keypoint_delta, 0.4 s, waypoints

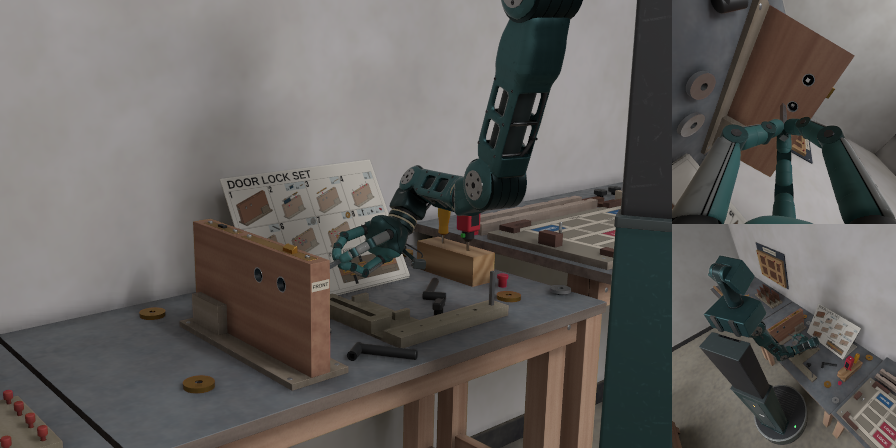R 13 440 1560, -73 20 -66, -17 -98 -10, 3, tips 0 -9 151, 8 5 152, -10 6 152. Base. Camera 592, 0 23 97, 100 0 0

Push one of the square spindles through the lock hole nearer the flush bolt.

R442528445475446515489437515t500514492i479489485m521487484 B500500500
